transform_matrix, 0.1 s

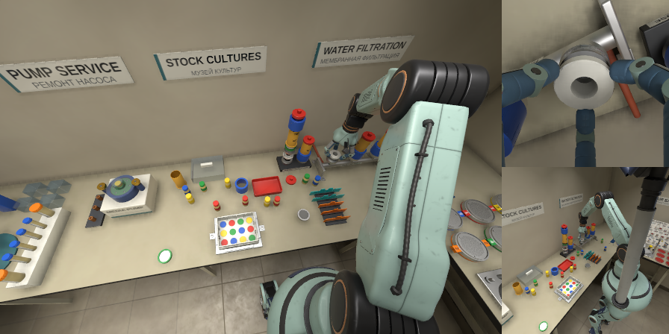R 516 -257 125, 0 0 -100, 83 55 0, 46, tips 0 -32 146, 26 15 146, -26 15 146. Base. Head -9 54. Camera 42 199 770, 58 -9 -81, -15 -99 0
matrix: -0.554 0.832 0.005 0.516 0.832 0.554 -0.001 -0.257 -0.003 0.004 -1.000 0.125; gripper: 0.046; thumb: 0.000 -0.032 0.146; index: 0.026 0.015 0.146; middle: -0.026 0.015 0.146
base: 0.000 0.000 0.000
head: -0.150 0.950

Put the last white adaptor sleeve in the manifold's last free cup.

matrix: -0.554 0.832 0.006 0.516 0.832 0.554 -0.002 -0.257 -0.005 0.005 -1.000 0.118; gripper: 0.032; thumb: 0.000 -0.024 0.144; index: 0.018 0.010 0.143; middle: -0.017 0.010 0.143
